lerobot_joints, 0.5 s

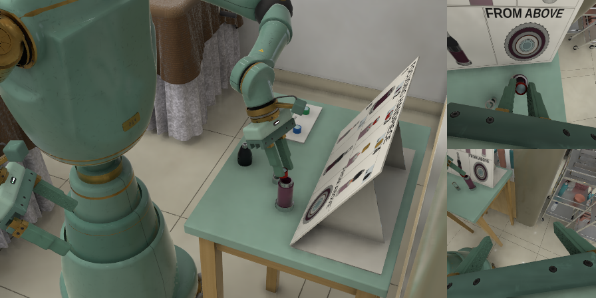R joints 50 118 -60 131 132 -28 137, 373 -397 259, 63 39 -67, 66 -73 20, 110. L joints 76 25 -85 100 76 -93 -83, 528 58 111, 44 -9 -89, -14 -99 4, 21. Torso joints 380. Base. Camera 939 -768 922, -44 64 -64, 83 55 -2
{"right_j1.pos": 49.9, "right_j2.pos": 118.1, "right_j3.pos": -59.9, "right_j4.pos": 131.0, "right_j5.pos": 132.3, "right_j6.pos": -28.2, "right_j7.pos": 136.6, "right_grip.pos": 100, "left_j1.pos": 76.3, "left_j2.pos": 25.2, "left_j3.pos": -85.4, "left_j4.pos": 100.4, "left_j5.pos": 76.0, "left_j6.pos": -92.6, "left_j7.pos": -82.7, "left_grip.pos": 19, "t1.pos": 380.3, "forward.pos": 0.0, "left.pos": 0.0, "turn_left.pos": 0.0}

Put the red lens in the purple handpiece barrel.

{"right_j1.pos": 49.9, "right_j2.pos": 118.1, "right_j3.pos": -59.9, "right_j4.pos": 131.0, "right_j5.pos": 132.3, "right_j6.pos": -28.2, "right_j7.pos": 136.7, "right_grip.pos": 100, "left_j1.pos": 74.4, "left_j2.pos": 25.3, "left_j3.pos": -85.8, "left_j4.pos": 100.0, "left_j5.pos": 69.2, "left_j6.pos": -89.5, "left_j7.pos": -82.9, "left_grip.pos": 13, "t1.pos": 380.3, "forward.pos": 0.0, "left.pos": 0.0, "turn_left.pos": 0.0}
